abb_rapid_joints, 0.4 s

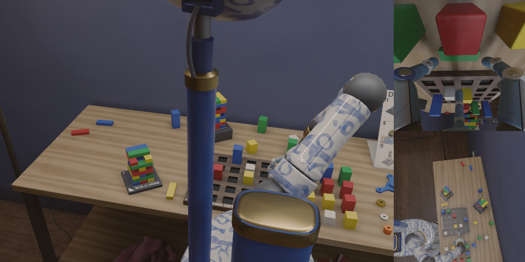R joints 49 44 40 113 -11 38 -157, 463 -40 33, -1 35 -94, -86 47 18, 93, tips 0 -53 147, 48 28 147, -47 27 146. Torso joints 525. Base. Camera -637 21 915, 82 20 -54, 23 -97 0
MoveAbsJ [49.0,43.6,39.8,112.9,-11.3,38.2,-156.8], vmax, fine, tool0;
g_MoveTo 92.8;
Set_thumb [0.0,-53.0,146.8];
Set_index [48.1,28.3,147.0];
Set_middle [-47.1,27.2,146.4];
Set_torso [524.5];
Set_base [0.0,0.0,0.0];

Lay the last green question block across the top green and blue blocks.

MoveAbsJ [48.3,45.2,38.7,113.0,-12.2,36.4,-156.6], vmax, fine, tool0;
g_MoveTo 85.7;
Set_thumb [0.0,-51.9,146.8];
Set_index [45.5,25.9,147.0];
Set_middle [-43.1,24.7,146.4];
